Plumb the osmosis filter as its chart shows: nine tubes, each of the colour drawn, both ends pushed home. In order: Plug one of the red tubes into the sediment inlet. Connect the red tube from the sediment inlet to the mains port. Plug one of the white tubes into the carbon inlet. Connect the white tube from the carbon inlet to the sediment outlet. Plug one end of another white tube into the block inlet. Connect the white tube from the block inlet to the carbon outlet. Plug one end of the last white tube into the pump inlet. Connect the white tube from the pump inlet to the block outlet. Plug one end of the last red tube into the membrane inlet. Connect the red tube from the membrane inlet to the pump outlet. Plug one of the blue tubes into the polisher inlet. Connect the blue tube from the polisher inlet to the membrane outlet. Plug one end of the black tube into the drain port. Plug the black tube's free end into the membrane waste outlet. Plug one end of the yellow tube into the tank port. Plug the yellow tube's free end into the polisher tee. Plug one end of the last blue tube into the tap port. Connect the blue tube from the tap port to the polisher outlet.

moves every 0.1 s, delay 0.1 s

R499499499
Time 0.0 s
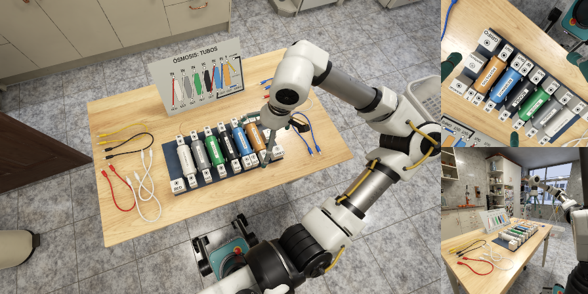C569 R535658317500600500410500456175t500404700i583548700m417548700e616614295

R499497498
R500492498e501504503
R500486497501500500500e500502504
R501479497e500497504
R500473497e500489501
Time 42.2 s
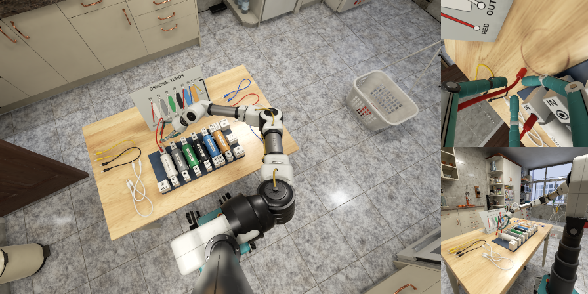C569 R416761365429570489549537421026t500480699i517510699m483510699e552691351

R487511496
R490507497
hold
R497501498
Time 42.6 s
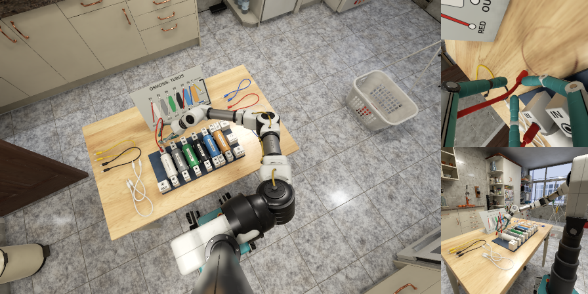C569 R413765364427568490547538421026t500480699i517510699m483510699e550695349

hold
Rt500502500i498499500m502499500
Rt500505500i496498500m504498500
hold
Rt500505500i496498500m504498500
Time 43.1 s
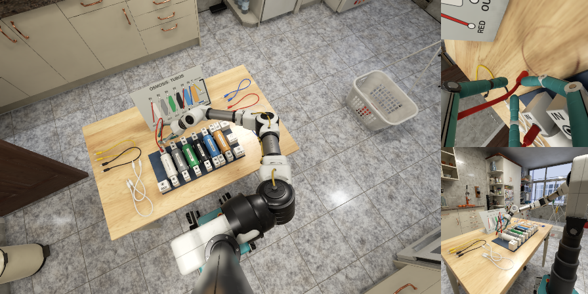C569 R412765364427568490547538421023t500483699i516509699m484509699e549696349

Rt500505500i496498500m504498500
Rt500505500i496498500
Rt500505500i496498500m504498500
Rt500505500i496498500m503498500
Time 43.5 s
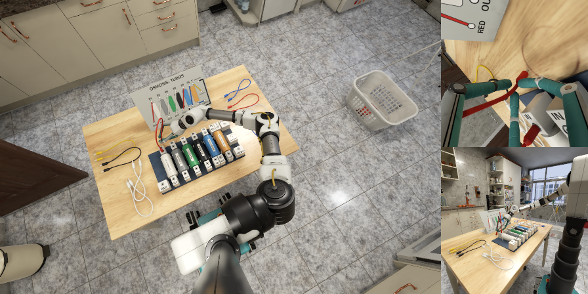C569 R412765364427568490547538421011t500489699i511506699m489506699e549696349

Rt500505500i496498500m503498500
Rt500505500i496497500m504498500
Rt500506500i495496500m504497500
Rt500506500i495496500m504497500
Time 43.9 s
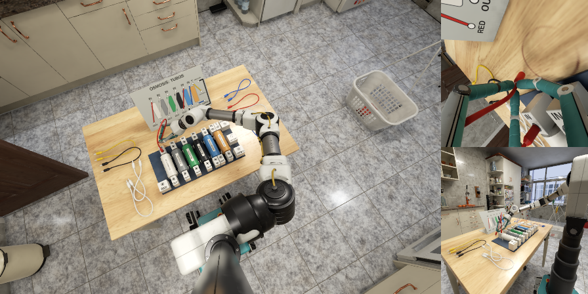C569 R413765364427568490547538421005t500493700i508506700m492506700e549696349

Rt500503499i493495499m505496500
Ri492494498m506495499
Ri496497498m507495499
Rt500510496i490494495m508495496
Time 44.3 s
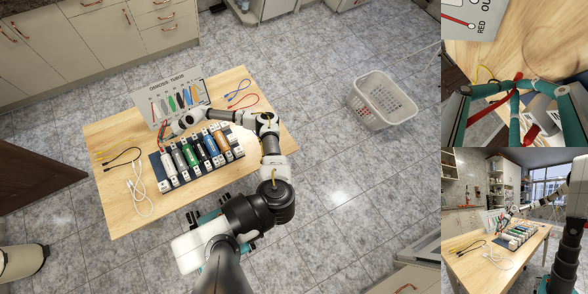C569 R413765364427568490547538421004t500492701i507504702m492504701e549696349

Rt500517494i482490492m516491492
Rt500523491i475486488m523487488
Ri474485487m524486488
Rt500522491
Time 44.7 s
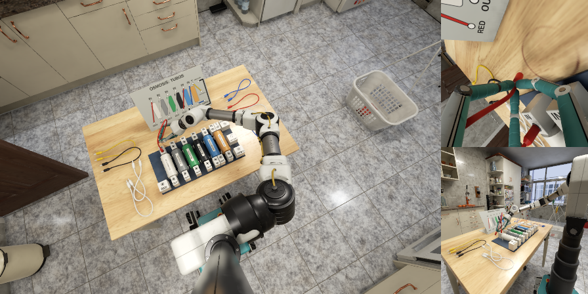C569 R413765364427568490547538421003t500493701i507505701m493505701e549696349

hold
hold
R500490499
R500481498
R502470498
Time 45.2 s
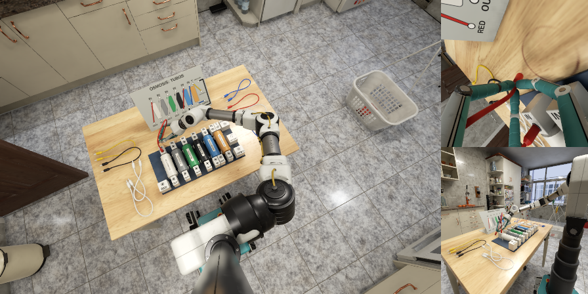C569 R413765364427568490547538421003t500494701i507505701m493505701e549696349

R506464496499501498500e510475510
R514460493497503496500
R523459489496505494500
R532463482494508491500
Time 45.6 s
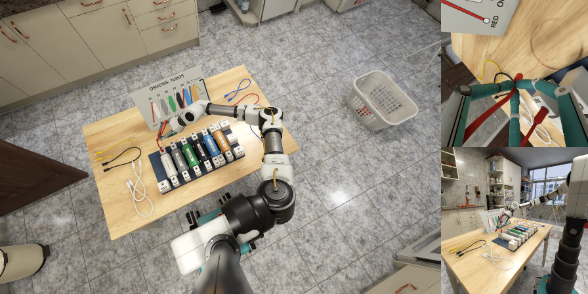C569 R415754363428569490547537420003t500494701i507505701m493505701e552688352

R540468477492510488500
R543476470490513486500
R542482464489515484500
R536487456489518482500
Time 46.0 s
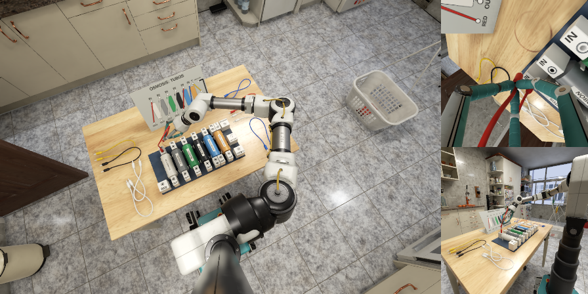C569 R427743357436576492541525412003t500494701i507505701m493505701e561675354

R527490450489520481500
R514493444489522480500e476474510
R502495441490523479500e456479512
R490496440491523480500e437483511
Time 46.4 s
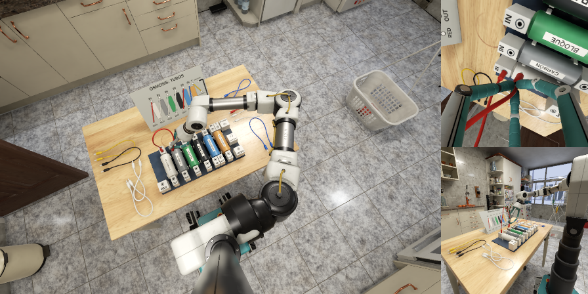C569 R438741342451587494523506403003t500494701i507505701m493505701e560666356

R480498440493523480500
R472498442495523481500
R468499443496523482500
R465500444497524482500
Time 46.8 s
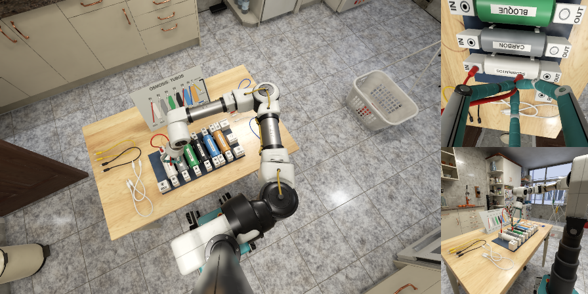C569 R434741322470595496497495400003t500494701i507505701m493505701e536661359

R466502445498524483500
R469503451499523484500
R474503458500520486500
R482504469500516489500
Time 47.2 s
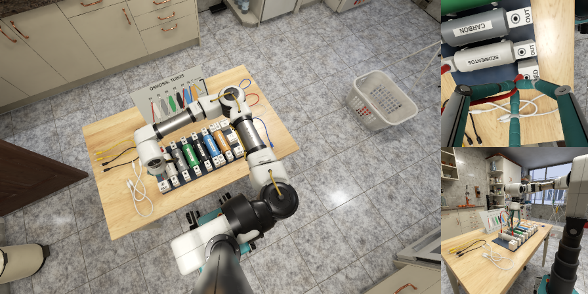C569 R425742305489599499469495405003t500494701i507505701m493505701e506660354

R488503479501511493500
R494502489
R498500494500503499500
hold
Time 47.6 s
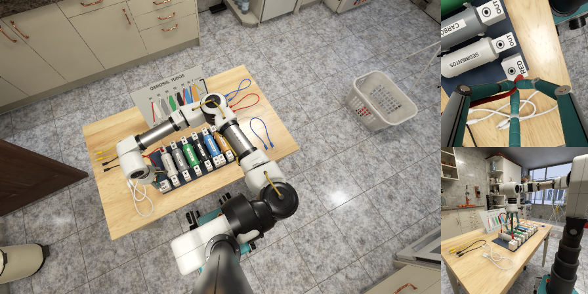C569 R421743297500600500455500411003t500494701i507505701m493505701e494661348

hold
hold
hold
hold
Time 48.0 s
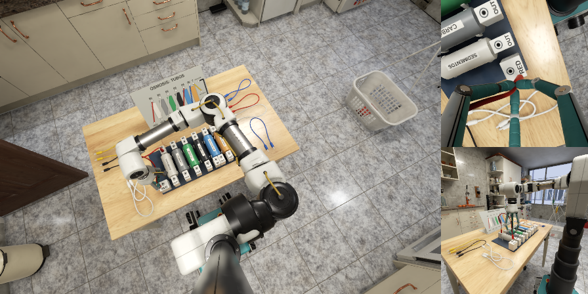C569 R421743297500600500454500411003t500494701i507505701m493505701e493661348

R500502504t500527488i468481483m530482483
R501505509t500542477i451471466m548472467
R502508514t500555465i437463446m562464447
R503508515t500555464i437462445m562463446
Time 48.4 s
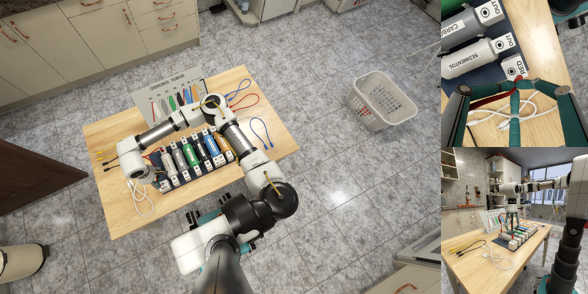C569 R421744298500600500454500411002t500494700i507505701m493505701e494661349

R501509511e506501503
R500509506
R498509502
R498508499m562464448
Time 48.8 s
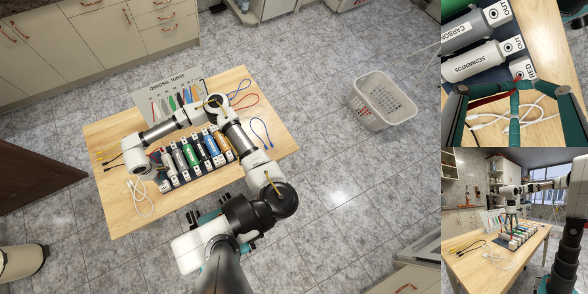C569 R422747302500600499454499411002t500494699i506504700m493504700e496662349

R499505495t500556466i437464447
R500503491
R501502489i438465448
R501503489
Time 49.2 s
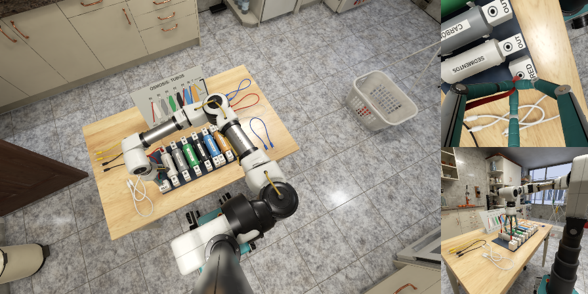C569 R421749302500600500454499411002t500492698i506503699m493503699e495663349

R501506493
R501509496
R500512498
R500514499t500556467
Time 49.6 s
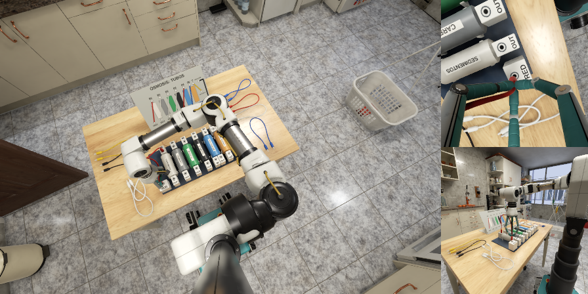C569 R422749299500600499454499411002t500493698i506503699m493503699e494663349

R500519500
R501518499
R502520500
R501520500m562465450
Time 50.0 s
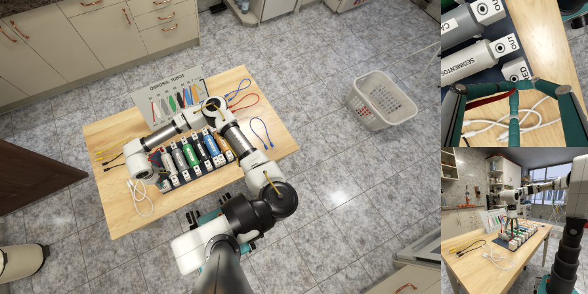C569 R422755299500600500454499411001t500493698i506501699m493504698e494666348

R500513499
hold
Ri440467450
R500501500
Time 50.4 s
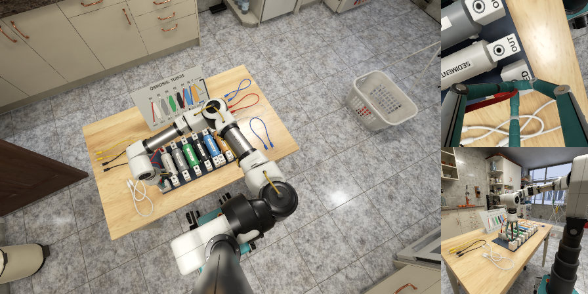C569 R422759299500600500454499411000t500494697i504501698m493505698e495669348

R500492500
R499483499
R499484497
hold
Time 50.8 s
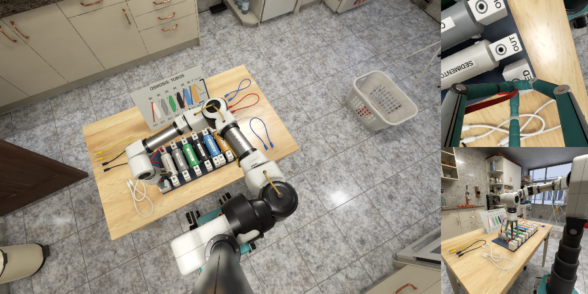C569 R422757300500600500454500411000t500494697i504500698m493504698e495668348

R500495497t500552471i443469454m560466455
Rt500546477i449472463m553469464
Rt500539482i457477472m545474473
R500499499t500532488i465482481m537479481
